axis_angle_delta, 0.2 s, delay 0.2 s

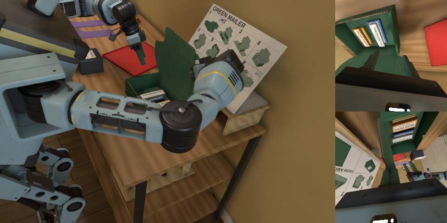R 586 -160 220, 0 77 -64, -100 -1 0, 2. L 498 86 166, 32 -25 -91, 43 90 -10, 63. Base. Camera 37 -819 747, 44 62 -65, 87 -48 12

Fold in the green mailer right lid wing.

right position: 0.0 0.0 0.0; rotation: -0.26 0.96 0.14 0.1; gripper: 0.0
left position: 1.3 4.7 2.9; rotation: -0.28 -0.29 -0.92 16.5; gripper: 6.6
base: 0.0 0.0 0.0
